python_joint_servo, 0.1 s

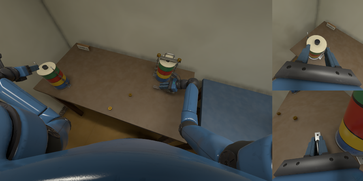R joints 15 17 75 55 -91 92, 574 -157 803, 21 80 -57, 97 -26 0, 13. L joints 59 26 108 33 -90 150, 483 644 1044, 77 21 -60, 26 -96 0, 50. Torso joints 628. Base. Camera 97 5 1537, 50 4 -87, 7 -100 0
right.servo_j([0.260, 0.301, 1.301, 0.969, -1.587, 1.598])
right.gripper.move(0.013)
left.servo_j([1.028, 0.457, 1.887, 0.583, -1.579, 2.625])
left.gripper.move(0.050)
torso.move(0.628)
base.move(0.000, 0.000, 0.000)

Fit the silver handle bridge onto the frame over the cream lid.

right.servo_j([0.241, 0.284, 1.406, 0.971, -1.610, 1.680])
right.gripper.move(0.000)
